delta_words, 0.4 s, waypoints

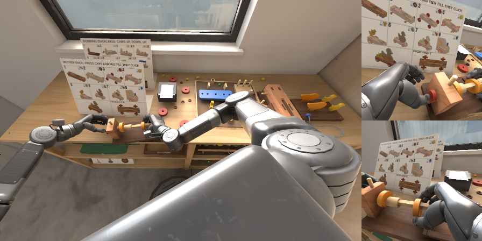R -181 543 325, -71 69 15, -7 -28 96, 44, tips 14 15 125, 21 75 126, 4 72 125, -12 66 122, -27 69 109. L -373 538 322, 73 67 12, 17 0 -99, 40, tips 15 -19 124, 21 -75 125, 4 -75 125, -12 -75 122, -27 -77 110. Base. Head -27 55. Camera 602, 1 83 55, 100 -1 0

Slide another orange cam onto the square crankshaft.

R right 4 up 5 near 1 open 9t500494500i500507500m500509500r500511500l500511500 L right 1 up 1 tipright 1t501501500i501500500m500500500r500499500l500500500 B500500500 E500500
